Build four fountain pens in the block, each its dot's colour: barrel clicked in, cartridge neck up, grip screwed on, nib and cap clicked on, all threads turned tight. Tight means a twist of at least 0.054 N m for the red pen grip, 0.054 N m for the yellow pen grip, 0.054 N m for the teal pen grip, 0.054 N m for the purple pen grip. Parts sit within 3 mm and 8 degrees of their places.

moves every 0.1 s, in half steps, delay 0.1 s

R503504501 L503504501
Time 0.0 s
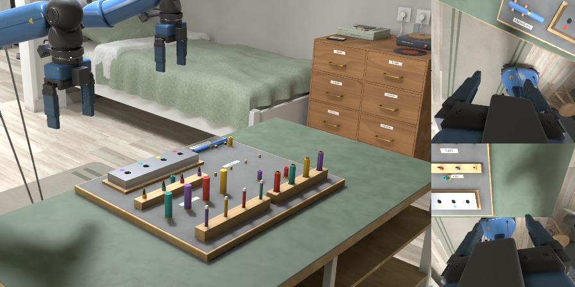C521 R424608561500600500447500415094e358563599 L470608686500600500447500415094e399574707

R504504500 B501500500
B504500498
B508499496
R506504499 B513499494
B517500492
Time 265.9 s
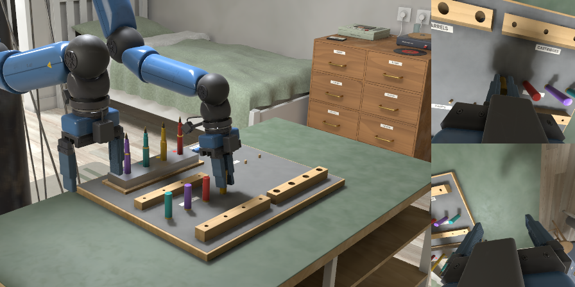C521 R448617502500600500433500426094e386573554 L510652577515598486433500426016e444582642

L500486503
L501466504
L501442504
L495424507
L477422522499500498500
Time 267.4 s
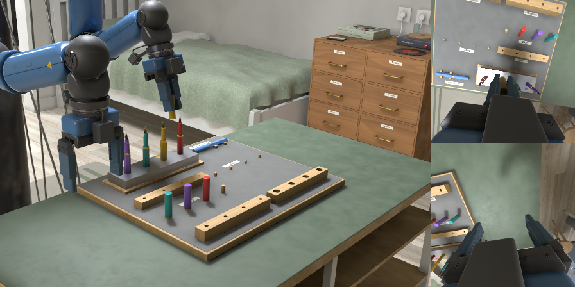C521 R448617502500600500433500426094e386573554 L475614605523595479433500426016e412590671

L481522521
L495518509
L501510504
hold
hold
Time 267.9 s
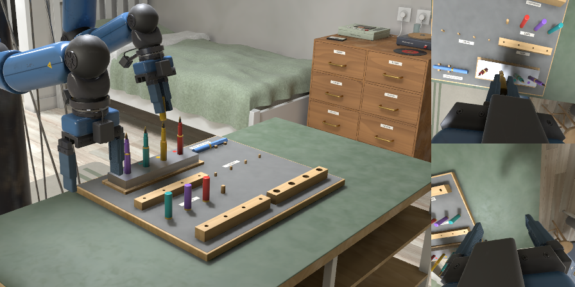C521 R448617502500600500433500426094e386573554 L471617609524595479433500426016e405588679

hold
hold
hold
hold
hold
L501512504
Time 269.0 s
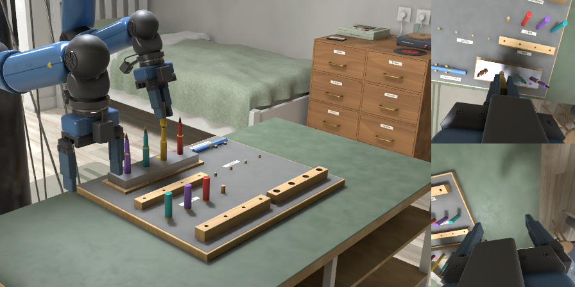C521 R448617502500600500433500426094e386573554 L471622609523595479433500426016e404588680

L499518506
L501514504
L503508503
L506506501
L509506498
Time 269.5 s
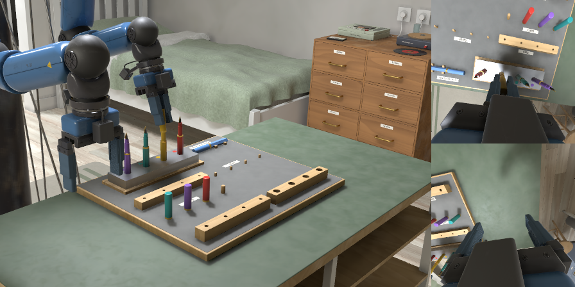C521 R448617502500600500433500426094e386573554 L471625609524595479433500426016e403587681

L510504497
L506504501501500502500
L503506503501500502500
L499510506503500503500
L499512506505500506500
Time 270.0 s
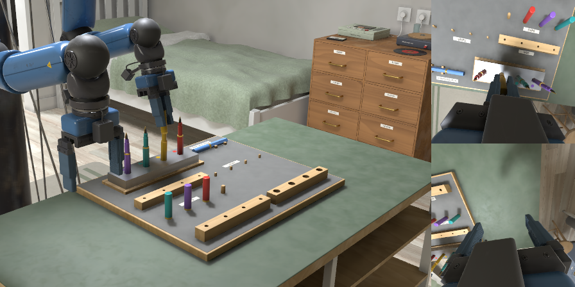C521 R448617502500600500433500426094e386573554 L472626608522595480433500426016e405588679

L501514504508500509500
L503512503509500511500
L500508503
L500504503
hold
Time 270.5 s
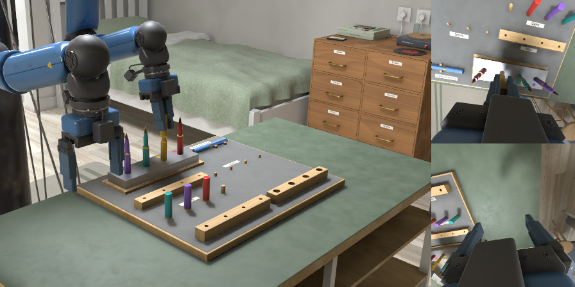C521 R448617502500600500433500426094e386573554 L472629608516598486433500426016e408589676

hold
L501514504
L501528504
L501528504
L501524504
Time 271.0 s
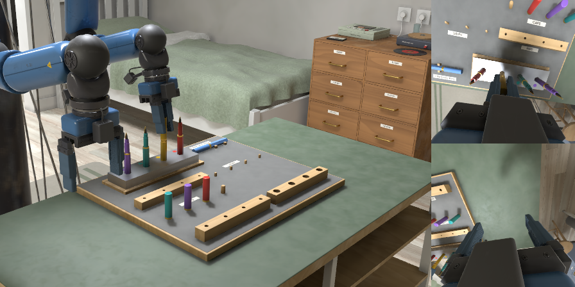C521 R448617502500600500433500426094e386573554 L472631608516598486433500426016e408589676

L501528504
hold
L503520503
L503512503
L503506503
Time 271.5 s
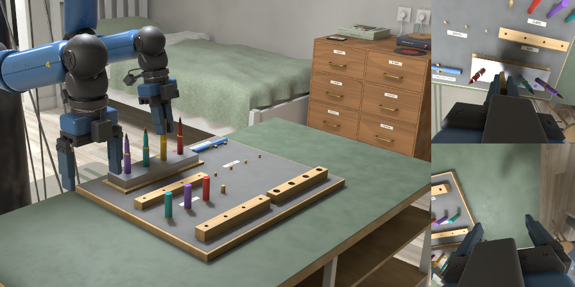C521 R447617503501600500433500426094e386573554 L472631608516598486433500426016e408589676

L503500503
L501498504
hold
hold
hold
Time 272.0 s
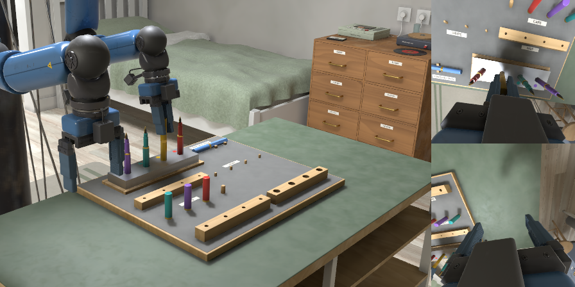C521 R448617502500600500433500426094e386573554 L472631608515598486433500426016e408589676

L500502503
hold
hold
hold
L501502504500500500518
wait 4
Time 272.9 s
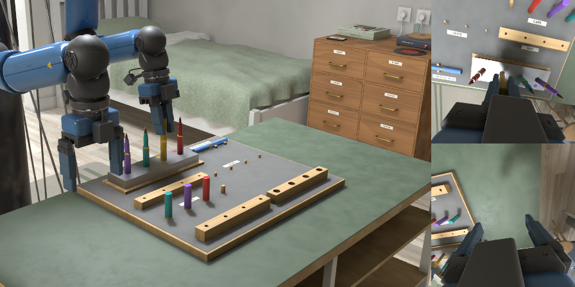C521 R448617502500600500433500426094e386573554 L472631608516598486433500426027e408589676

hold
L504500499
L517500489
L531500472
L545500448
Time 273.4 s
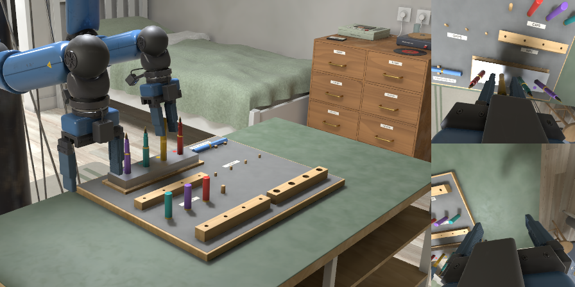C521 R448617503500600500433500426094e386573554 L474631606516598486433500426034e409589675

L550500425
L546500411
L538500404
L530502401
L522506401
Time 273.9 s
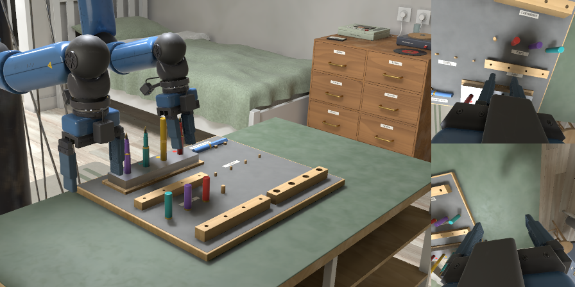C521 R448617502500600500433500426094e386573554 L486631583516598486433500426034e425589657

L518512402
L516518406
L512528420
L506534441
L503530469
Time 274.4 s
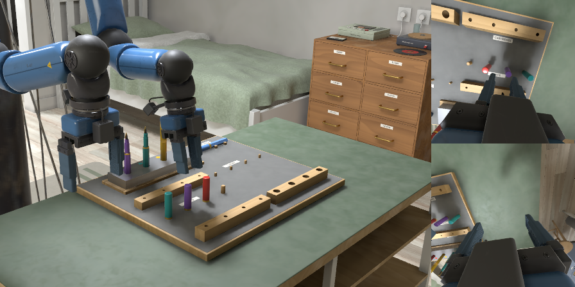C521 R448617502500600500433500426094e386573554 L490636558516598487433501426034e437583637

L501522492
L500512503
hold
hold
hold
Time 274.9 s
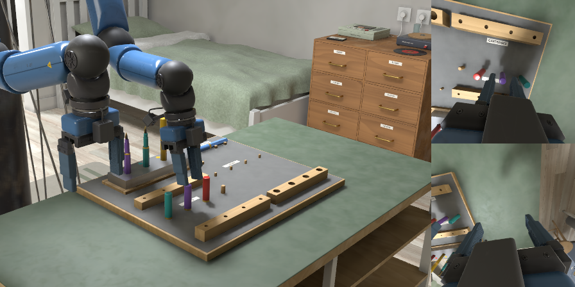C521 R448617503500600500433500426094e386573554 L490640555516598486433500426034e439581633

hold
L500520503
L498538504
L498548504
L500548503
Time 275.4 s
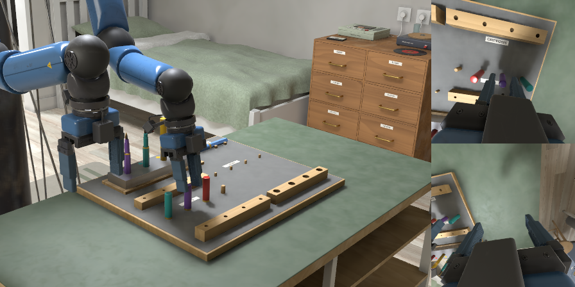C521 R448617502500600500433500426094e386573554 L490645554516598486433500426034e439581633

L500536503
L501520504
L501508504
hold
L498502504
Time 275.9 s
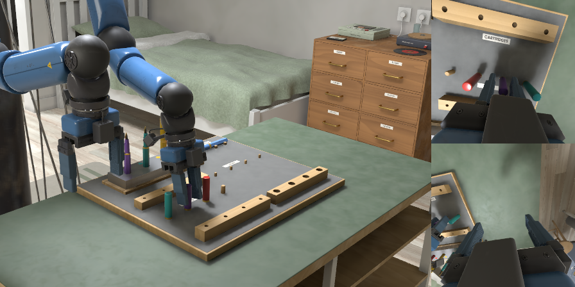C521 R448617502500600500433500426094e386573554 L490652554516598486433500426034e439580632

L498502504498500501466
hold
L501500504500500500500
hold
L500500503
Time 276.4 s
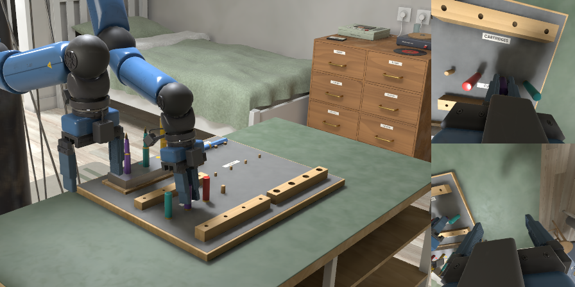C521 R448617502500600500433500426094e386573554 L490652555515598486433500426016e439581633

hold
hold
L500502503
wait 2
L501484504
L501464504
L498442504
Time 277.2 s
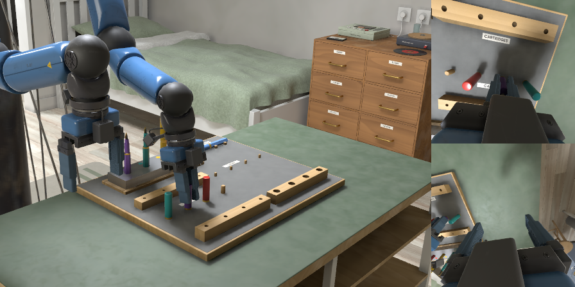C521 R448617502500600500433500426094e386573554 L490651554515598486433500426016e439581633

L494426508
L478422521499500498500
L459426539497500497500
L441434554496500495500
L430440560496500495500
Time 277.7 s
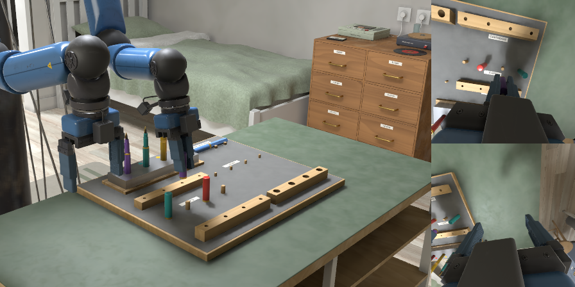C521 R448617502500600500433500426094e386573554 L484630560517597484433500426016e432585642

L426448564496500495500
L424454565497500497500
L422460569497500497500
L422468569495500497500
L427484565495500497500
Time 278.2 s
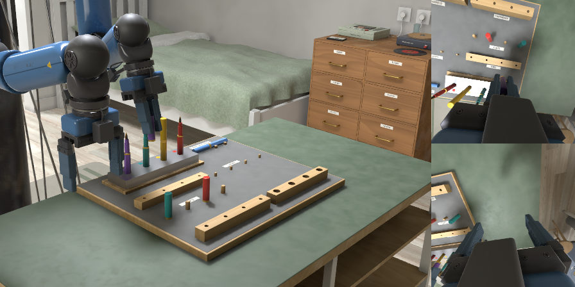C521 R448617502500600500433500426094e386573554 L465617575521596481433500426016e422589657

L433498557497500497500
L456514538
L481522521
L495518509
L500510503
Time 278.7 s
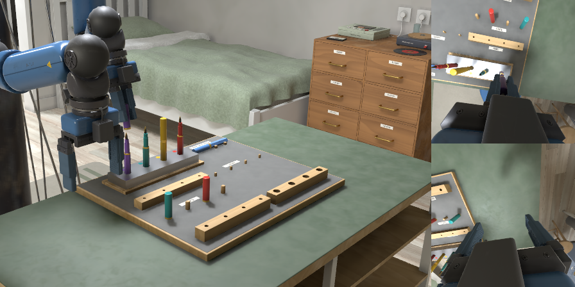C521 R448616503500600500433500426094e386573554 L451616587524595479433500426016e415589674

hold
hold
hold
hold
hold
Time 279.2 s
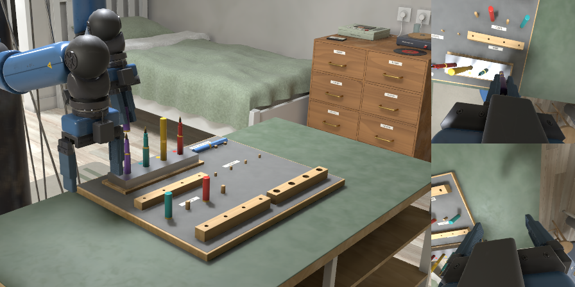C521 R448617502500600500433500426094e386573554 L451617587523595479433500426016e415589674

hold
hold
L500510503
L498520504
L499524506
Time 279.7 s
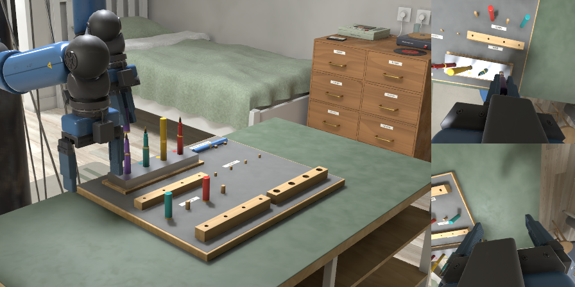C521 R448617502500600500433500426094e386573554 L451619587523595479433500426016e415589674

L501526504
L499526506
L499522506
L498516504
L500512503
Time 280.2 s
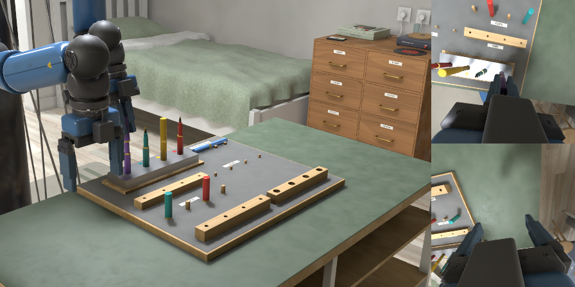C521 R448617502500600500433500426094e386573554 L451624587524595479433500426016e414589677

L503508503
L506504501
L507504496
L509506495
L506506501501500502500
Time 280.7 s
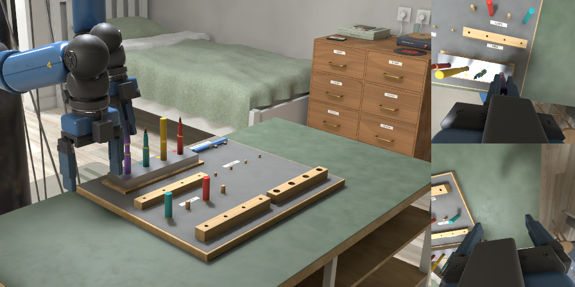C521 R448617503500600500433500426094e386573554 L451626586523595479433500426016e414589676

L503506503501500502500
L501510504504500505500
L499512506505500506500
L501512504506500508500
L501512502508500509500
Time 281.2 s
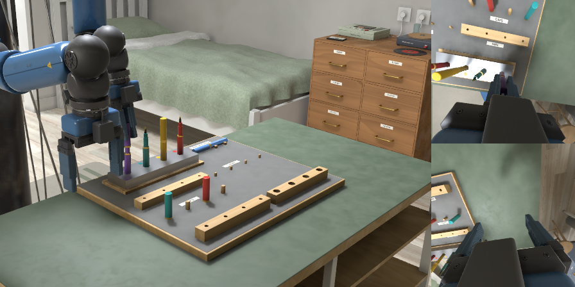C521 R448617502500600500433500426094e386573554 L451628586519597483433500426016e415589674

hold
L500502503501500502500
hold
hold
L501516504
L501528504
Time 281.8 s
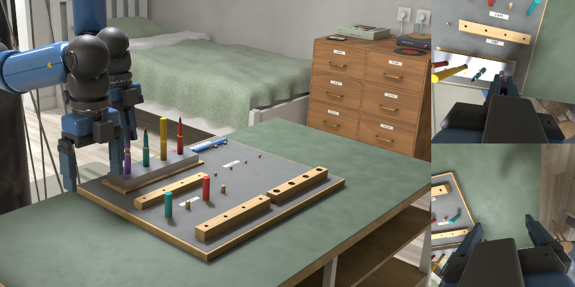C521 R448617502500600500433500426094e386573554 L451629586516598486433500426016e416590671

L501528504
L501524504
L501526504
L501526504
L503520503
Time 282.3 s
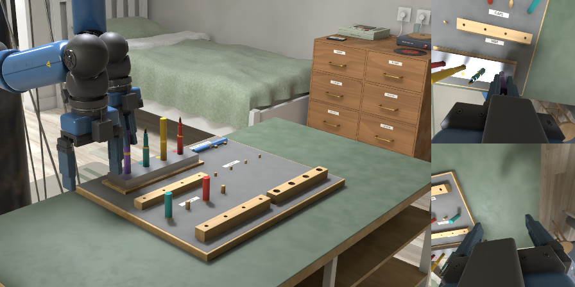C521 R447616503501600500433500426094e386573554 L451631586516598485433500426016e416589672

L503512503
L503504503
L503498503
hold
hold
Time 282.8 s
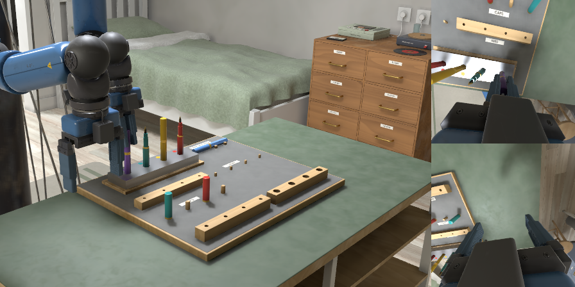C521 R448617502500600500432500426094e386573554 L451631586515598486433500426016e416590672

hold
hold
L500500503500500500500
hold
hold
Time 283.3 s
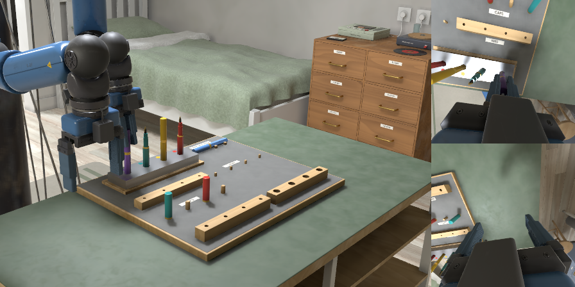C521 R448617502500600500433500426094e386573554 L451631586515598486433500426016e416590672

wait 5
L500500503500500500518
hold
hold
hold
hold
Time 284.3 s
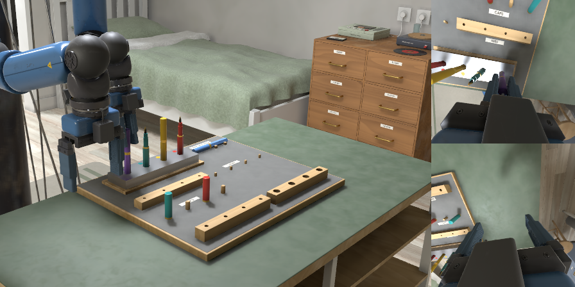C521 R448617502500600500433500426094e386573554 L451631586515598486433500426030e416590671

hold
hold
L509502498
L521500485
L538502461
L556506436
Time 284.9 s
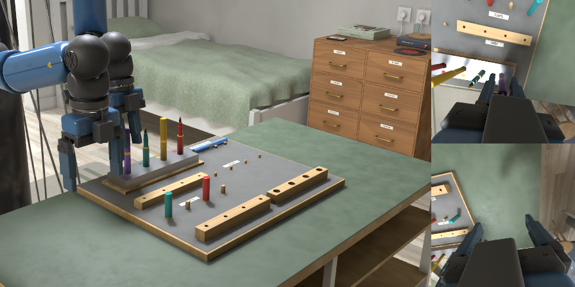C521 R448617503500600500433500426094e386573554 L453631585515598486433500426034e417590669

L563508419
L563510412
L561512411
L557514412
L551518417
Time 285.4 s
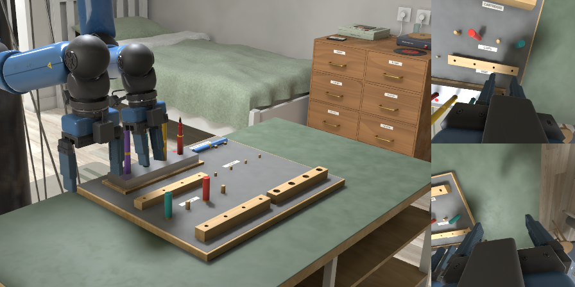C521 R448617502500600500432500426094e386573554 L469633562515598487433500426034e427587645

L543522423
L533522442
L519520469
L507516489
hold
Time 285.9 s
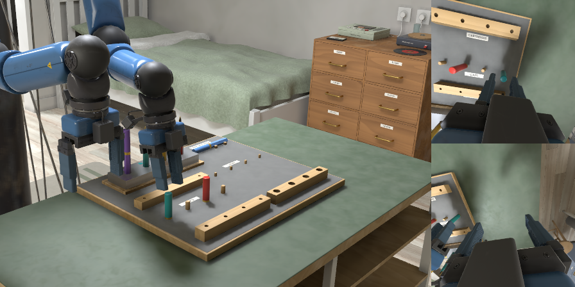C521 R448617502500600500433500426094e386573554 L480639544515598487433500426034e437579627

hold
hold
hold
hold
L500520503
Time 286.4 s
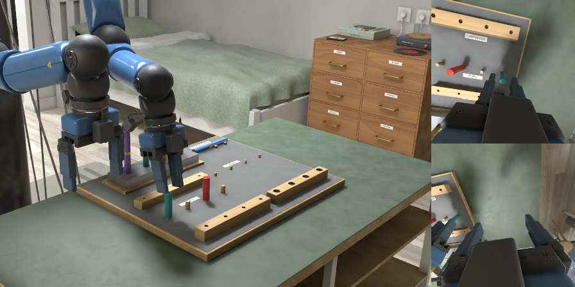C521 R448617503500600500433500426094e386573554 L480640544515598486433500426034e437579627

L500540503
L500550503
L498550504
L498536504
L500520503
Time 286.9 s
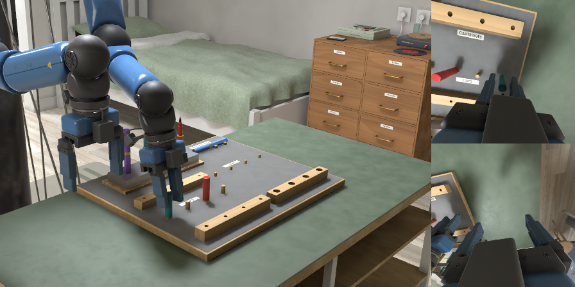C521 R448617502500600500433500426094e386573554 L480650543515598486433500426034e437578625

hold
L499502506
L499500506499500498466
hold
hold
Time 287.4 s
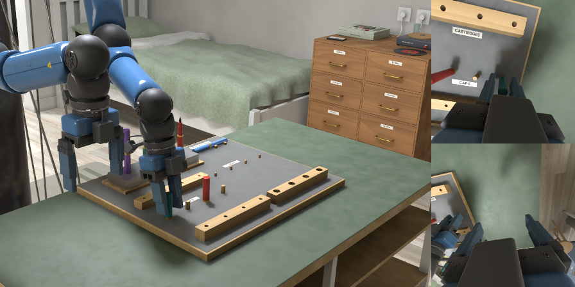C521 R448617502500600500433500426094e386573554 L480652543516598486433500426034e437578625

hold
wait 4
L500502503
hold
hold
L501486504
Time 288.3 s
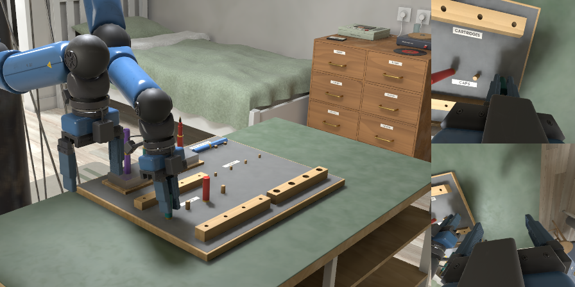C521 R448617503500600500433500426094e386573554 L480652543516598486433500426016e437578625

L501468504
L500446503
L498430507
L492426525498500501500
L485434548497500500500
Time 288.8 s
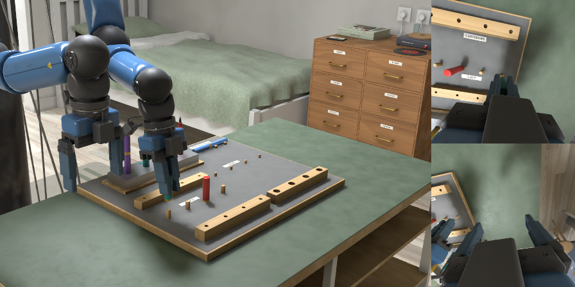C521 R448617502500600500432500426094e386573554 L480639544516598485433500426016e436579627

L479442569497500497500
L475446583497500497500
L471450591497500497500
L470456592497500497500
L469462595497500497500
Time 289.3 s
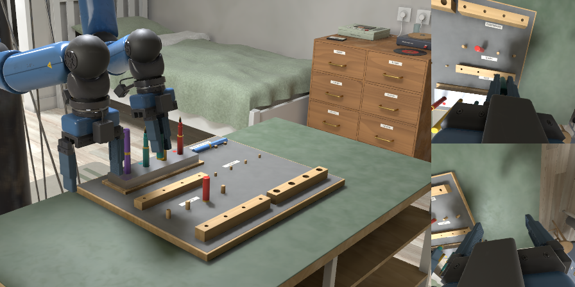C521 R448617502500600500433500426094e386573554 L473623564518597482432499426016e429586644

L471466597497500497500
L469472598498500494500
L469478598498500494500
L471492591497500497500
L475504577
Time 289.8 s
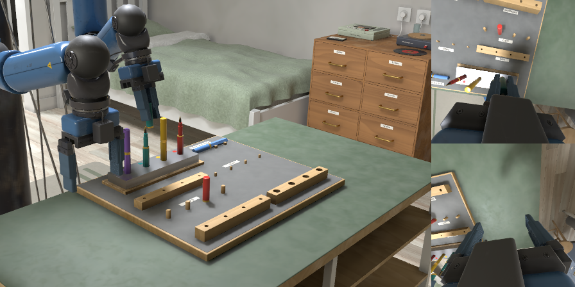C521 R448617502500600500433500426094e386573554 L464614589523595479432500426016e417590667

L485516551499500498500
L493522526
L499516511
L501508504
hold
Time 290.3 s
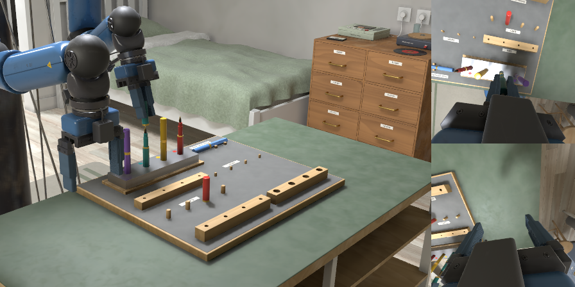C521 R448617502500600500433500426094e386573554 L461617598523595478432500426016e410589679

hold
hold
hold
hold
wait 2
L501512504
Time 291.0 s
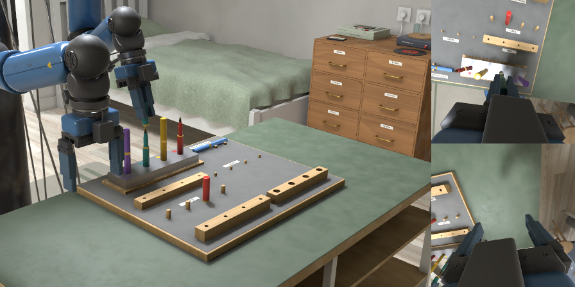C521 R448617502500600500433500426094e386573554 L461617598523595478432500426016e410589679

L499520506
L499526506
L501526504
L499524506
L499522506
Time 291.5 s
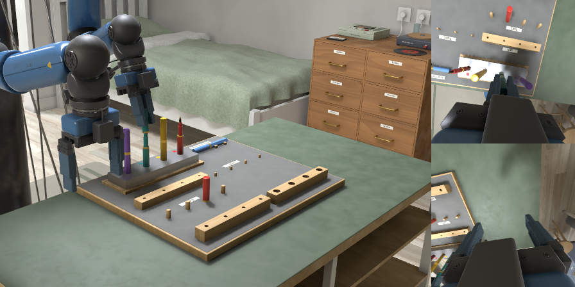C521 R448617502500600500433500426094e386573554 L461623598523595479432500426016e409588680

L498518504
L500512503
L504508502
L506506501
L509506498
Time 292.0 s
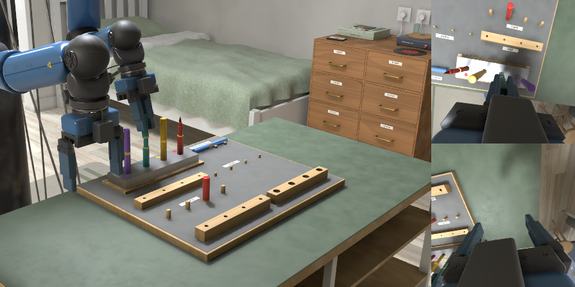C521 R448617503500600500433500426094e386573554 L461625598523595478432500426016e409588681

L509506498
L506506501501498502500
L503508503503498503500
L501510504504500505500
L499512506505500506500
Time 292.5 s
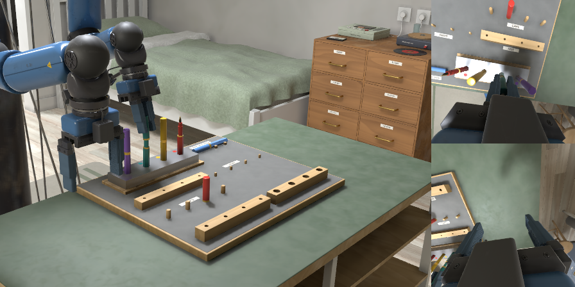C521 R448617502500600500433500426094e386573554 L462627597521596480433500426016e410589679

L501512504506500508500
L501512502508500509500
L500508503506500508500
hold
L501502504
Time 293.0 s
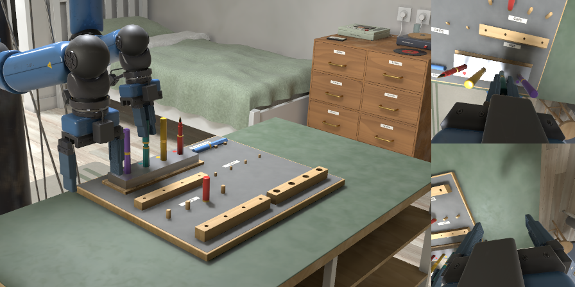C521 R448617502500600500433500426094e386573554 L462629597515598486433500426016e412589675

hold
L501504504
L501514504
L501526504
L500528503
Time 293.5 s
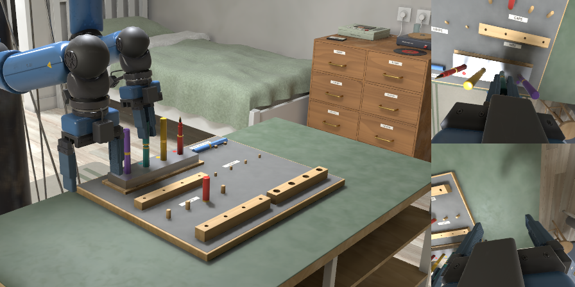C521 R448617502500600500433500426094e386573554 L462631597515598486433500426016e412589675

L500524503
L501528504
hold
L501520504
L501512504
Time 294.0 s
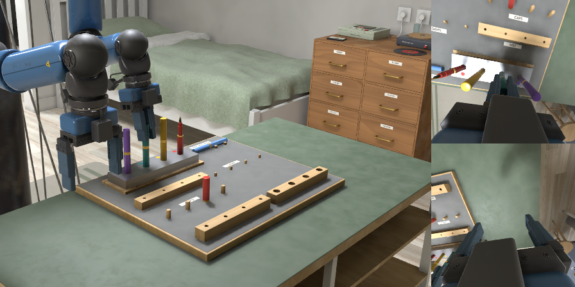C521 R447616503501600500433500426094e386573554 L461632597516598486433500426016e412589675

L501506504
L501500504
L501498504
hold
hold
hold
